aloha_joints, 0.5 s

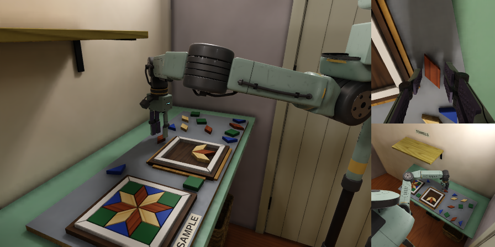R joints -40 103 98 92 77 82 -123, 774 -50 807, 0 0 -100, 96 -29 0, 40. Torso joints 597. Base. Camera 371 670 1164, 36 -86 -37, -92 -39 2
[-0.704, 1.801, 1.702, 1.602, 1.342, 1.436, -2.147, 0.34, 0.597, 0.000, 0.000, 0.000]

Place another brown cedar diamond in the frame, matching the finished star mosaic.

[-0.702, 1.782, 1.724, 1.608, 1.362, 1.413, -2.153, 0.19, 0.597, 0.000, 0.000, 0.000]
